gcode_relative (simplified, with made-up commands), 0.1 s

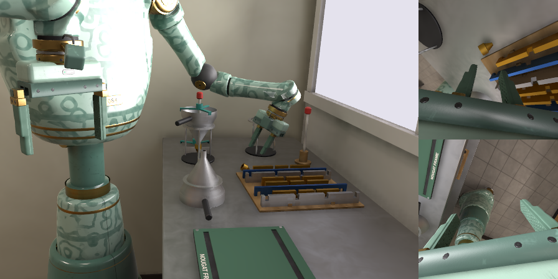R 377 -237 307, 0 0 -100, 0 -100 0, 110. L 238 515 102, -30 -26 -92, 95 4 -32, 40. Base. Camera 911 -494 473, -64 72 -28, 74 67 3

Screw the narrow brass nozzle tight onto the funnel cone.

T2 G91 G1 X-5.0 Y4.3 Z-3.8 A-3.5 B-1.9 C-6.4 S40.2
